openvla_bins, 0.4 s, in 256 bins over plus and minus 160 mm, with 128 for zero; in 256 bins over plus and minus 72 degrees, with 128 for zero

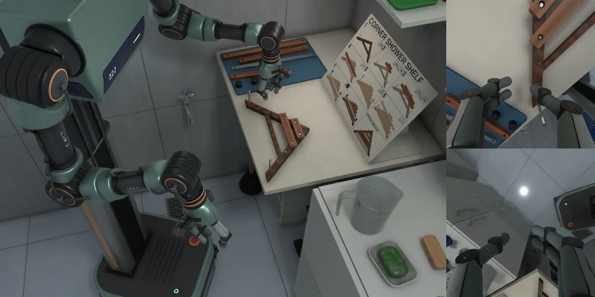R -23 218 1048, 27 71 65, -78 -23 58, 36, tips 0 -27 145, 12 26 147, -12 26 147. L 163 -197 1520, 6 64 77, -66 60 -45, 30, tips 0 24 145, 12 -23 147, -12 -23 146. Base. Camera 1098, -5 -65 -75

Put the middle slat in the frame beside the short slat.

128 128 128 128 128 128 73 128 128 128 128 128 128 128 128 128 119 97 156 127 109 106 60 128 128 128 128 128 128 128 128 128 128 128 128
